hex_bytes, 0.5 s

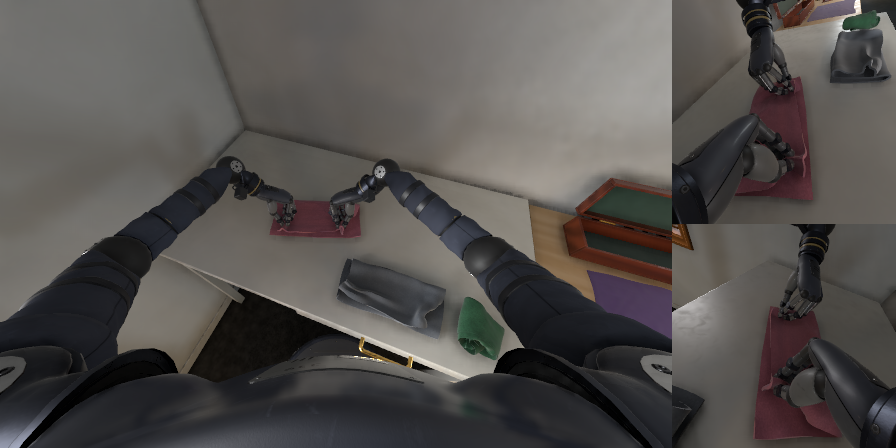R 12 606 395, -10 93 -35, -94 3 35, 2, tips 13 34 126, 22 49 125, 4 53 126, -12 45 121, -28 49 109. L -163 607 402, 8 93 -35, -95 -4 -32, 0, tips 14 -36 125, 22 -50 126, 4 -52 126, -12 -47 121, -28 -49 109. Base. Head 0 57. Camera 1437, 0 84 54, 100 0 0

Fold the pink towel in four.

80C7E9803800800800FFF7F475F83B80E89B8397FA88581D7F08808187E787381980F810801800800800FF27F989582881176F82D7FB77781E7F379A8137E579A814800800800800800
